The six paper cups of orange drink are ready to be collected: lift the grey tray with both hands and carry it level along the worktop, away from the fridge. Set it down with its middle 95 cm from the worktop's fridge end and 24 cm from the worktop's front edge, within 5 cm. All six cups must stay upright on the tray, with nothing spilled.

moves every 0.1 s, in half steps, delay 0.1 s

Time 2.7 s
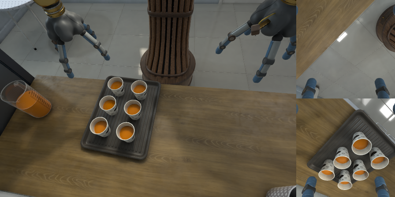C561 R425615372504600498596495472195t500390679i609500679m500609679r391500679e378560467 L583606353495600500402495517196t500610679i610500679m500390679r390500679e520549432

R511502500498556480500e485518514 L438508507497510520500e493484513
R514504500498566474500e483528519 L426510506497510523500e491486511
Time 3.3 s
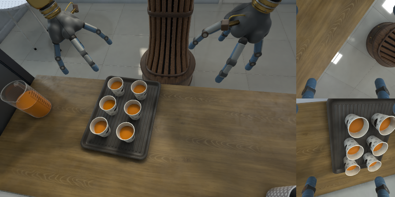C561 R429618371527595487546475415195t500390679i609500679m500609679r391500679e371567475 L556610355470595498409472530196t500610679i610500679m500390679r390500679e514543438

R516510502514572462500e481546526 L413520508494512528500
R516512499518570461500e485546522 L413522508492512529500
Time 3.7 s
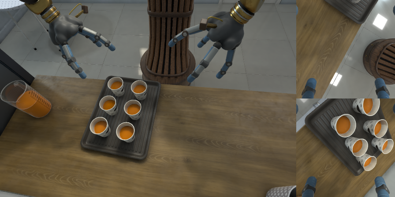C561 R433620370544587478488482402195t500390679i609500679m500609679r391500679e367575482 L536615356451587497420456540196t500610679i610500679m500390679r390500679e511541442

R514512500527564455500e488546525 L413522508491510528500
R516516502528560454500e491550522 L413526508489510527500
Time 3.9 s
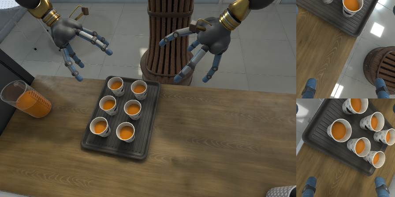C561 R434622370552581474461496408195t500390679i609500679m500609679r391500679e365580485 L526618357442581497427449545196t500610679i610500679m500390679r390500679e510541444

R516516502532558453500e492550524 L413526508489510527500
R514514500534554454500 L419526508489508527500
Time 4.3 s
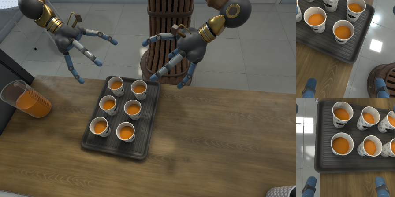C561 R438625369566568468432536437195t500390679i609500679m500609679r391500679e363589491 L506623358427568495441440554196t500610679i610500679m500390679r390500679e507542446

R510508502525530468500 L448518506492504518500
R510504502516522476500e500520508 L463514505494504514500
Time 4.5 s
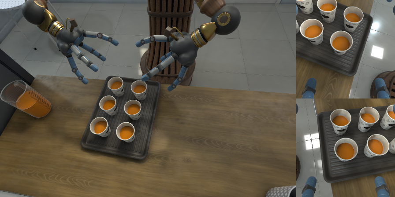C561 R439626369570562466430552451195t500390679i609500679m500609679r391500679e362594493 L498625358422562495447438557196t500610679i610500679m500390679r390500679e505544447

R507504502512514483500e501516504 L476510504495502510500
R504502502507508490500 L486504502
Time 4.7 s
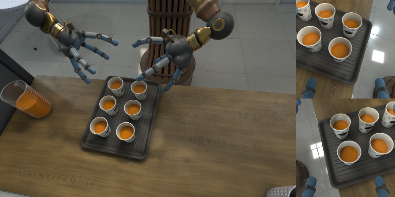C561 R440627369573558464431561460195t500390679i609500679m500609679r391500679e362596495 L494627358419559495451437559196t500610679i610500679m500390679r390500679e505546447

L496500501499500501500
R503498503500502500500
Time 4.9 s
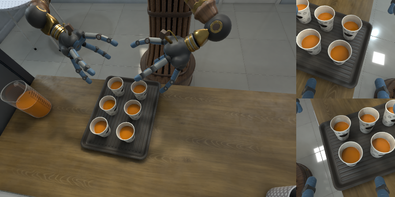C561 R440627369574557464432564463195t500390679i609500679m500609679r391500679e362597495 L493627358418557495451436560196t500610679i610500679m500390679r390500679e504546447

hold
R503498503500500500500
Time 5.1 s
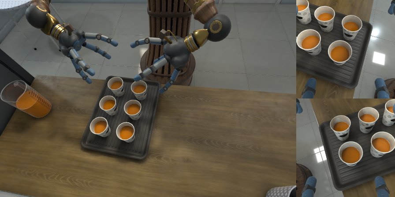C561 R440627369573557463432564464195t500390679i609500679m500609679r391500679e362597496 L493627358418557495451436560196t500610679i610500679m500390679r390500679e504546447

hold
hold
hold
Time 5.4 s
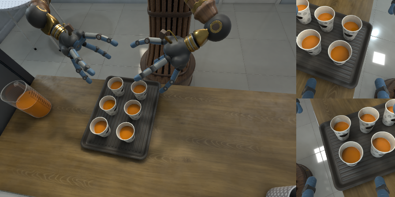C561 R440627369573557463432564464195t500390679i609500679m500609679r391500679e362597496 L493627358418557495451436560196t500610679i610500679m500390679r390500679e504546447

L503498503
R506494503 L504498504
L504496504
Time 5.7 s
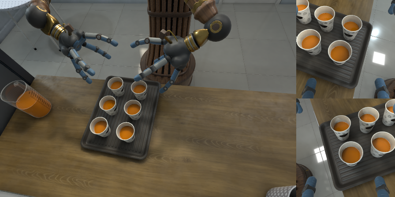C561 R440627369573557463432564464195t500390679i609500679m500609679r391500679e362597496 L493627359418557495451436560196t500610679i610500679m500390679r390500679e504546447

hold
L503498503
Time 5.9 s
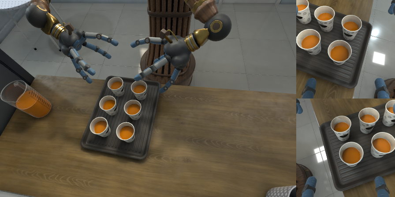C561 R440627369573557463432564464195t500390679i609500679m500609679r391500679e362597496 L493627359418557495451436560196t500610679i610500679m500390679r390500679e504546447

hold
R501500501 L503500500
R500506497 L502506496
R499514493 L500514492e510510485
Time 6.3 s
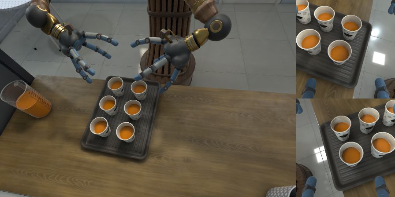C561 R440627369573557463432564464195t500390679i609500679m500609679r391500679e362597495 L493627359418557495451436560196t500610679i610500679m500390679r390500679e504547447

R496526484 L500528483
R492538477 L498538477
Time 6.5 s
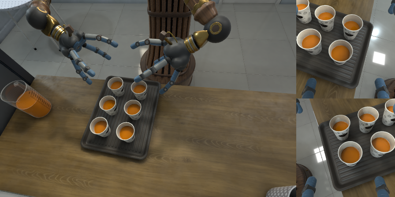C561 R440629368573557463432564464195t500390679i609500679m500609679r391500679e363598495 L493629358418558495451437560196t500610679i610500679m500390679r390500679e505547446

R491550473 L496550473
R491556473e518526475 L497556470
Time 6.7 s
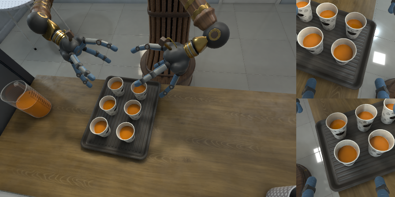C561 R438633365574557463432564464195t500390679i609500679m500609679r391500679e364601493 L492633355418558495451436560196t500610679i610500679m500390679r390500679e506550444

R492558477 L498560474
R493558484499502501500 L499558482
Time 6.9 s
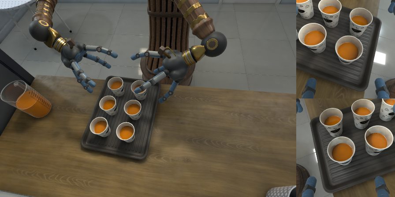C561 R437639362574557464433564463195t500390679i609500679m500609679r391500679e366604491 L491639351418558495452436560196t500610679i610500679m500390679r390500679e508556441

R497556491 L500554492e512540481
R497548497 L503550497
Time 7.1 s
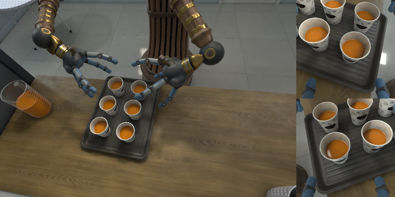C561 R436646360574557463432564463195t500390679i609500679m500609679r391500679e367607489 L491646349418557495452436560196t500610679i610500679m500390679r390500679e509561438

R500538500 L503540500
R503530500 L501530501
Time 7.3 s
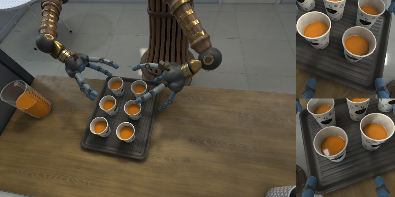C561 R436652359574557463432564463195t500390679i609500679m500609679r391500679e368611489 L491652348418557495452436560196t500610679i610500679m500390679r390500679e510564437

R504518502 L503518503
R503510503 L503510503
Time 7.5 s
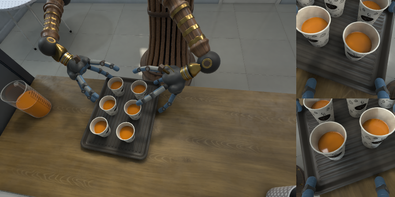C561 R436656359573557463432564464195t500390679i609500679m500609679r391500679e369613489 L491656348418557495452436560196t500610679i610500679m500390679r390500679e510567436

hold
hold
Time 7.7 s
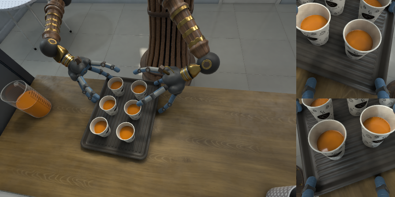C561 R436657359573557463432564464195t500390679i609500679m501609679r391500679e369614489 L491657348418558494451437560196t500610679i610500679m501392679r390500679e510567436

Lm498498499
L501500501m498497499
R504498502m498502499e503496492 L500500503
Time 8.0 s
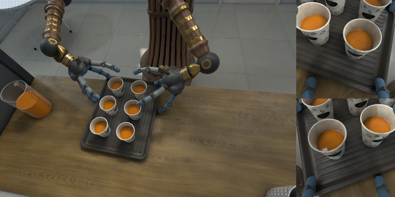C561 R436657359573557462432563464195t500390679i609500679m501608679r391500679e369614489 L491657348419558494451437560196t500610679i610500679m501392679r390500679e509568436

R511496500 L494498506
R516496499m498503499 L487496507m497496499
